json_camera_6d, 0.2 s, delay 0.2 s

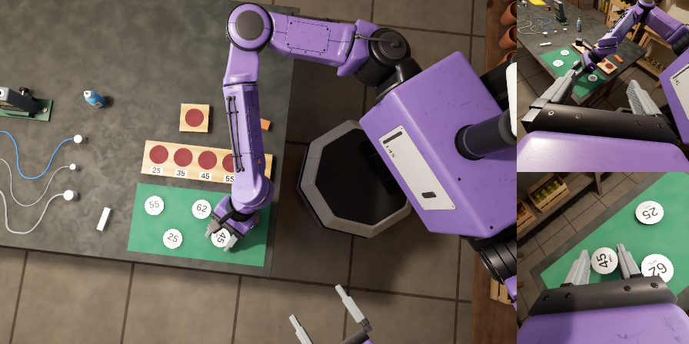R -100 171 958, -42 64 64, -80 -60 8, 49. L 115 259 717, -49 -74 46, 84 -54 5, 94. Camera 991, 0 -11 -99
{"right": {"position": [-0.100, 0.171, 0.958], "rotation": [-0.434, 0.480, -0.762, -0.796, -0.600, 0.076], "gripper": 0.049}, "left": {"position": [0.115, 0.259, 0.717], "rotation": [-0.211, -0.411, -0.887, 0.843, -0.536, 0.048], "gripper": 0.094}}

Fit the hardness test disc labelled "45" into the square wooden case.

{"right": {"position": [-0.107, 0.136, 0.931], "rotation": [-0.479, 0.443, -0.757, -0.744, -0.663, 0.083], "gripper": 0.039}, "left": {"position": [0.115, 0.259, 0.717], "rotation": [-0.211, -0.411, -0.887, 0.843, -0.536, 0.048], "gripper": 0.094}}
